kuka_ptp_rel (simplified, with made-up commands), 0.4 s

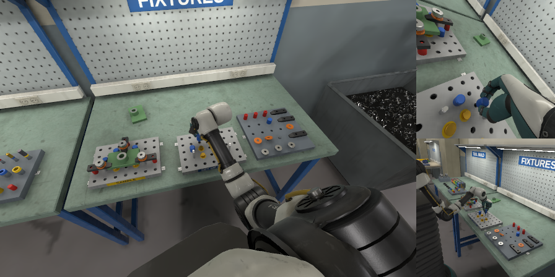R joints 18 10 99 15 -80 -8, 528 -264 934, 0 0 -100, 98 18 0, 16, tips 14 31 124, 23 61 125, 6 63 125, -10 43 56, -22 42 51. Torso joints 437. Base. Head -30 50. Camera 59 -43 1535, 56 -32 -77, -50 -87 0

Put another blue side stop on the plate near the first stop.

PTP_REL {A1 0.00, A2 0.08, A3 -0.22, A4 0.09, A5 0.22, A6 -0.05}
GRIP(1.4)
